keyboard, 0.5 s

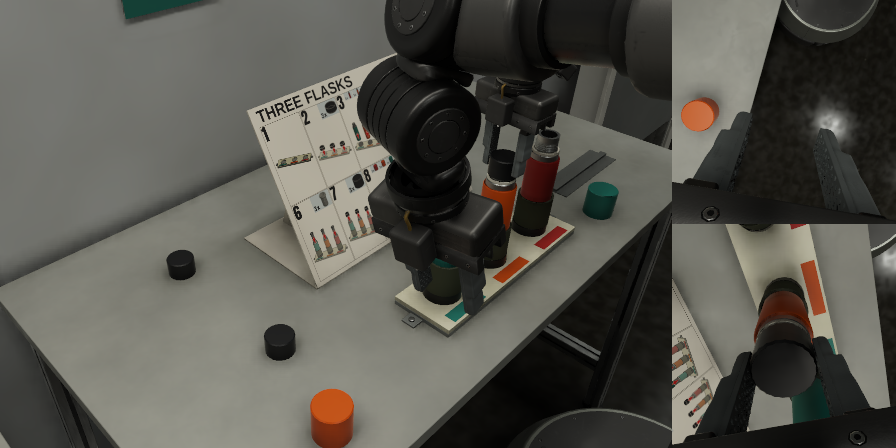R 255 486 841, 0 100 0, 65 0 -76, 43. L 109 415 472, 23 96 14, 75 -8 -66, 48. Base. Camera 687, 0 58 81, 100 0 0

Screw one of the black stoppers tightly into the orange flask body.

R> r3 e3 z14
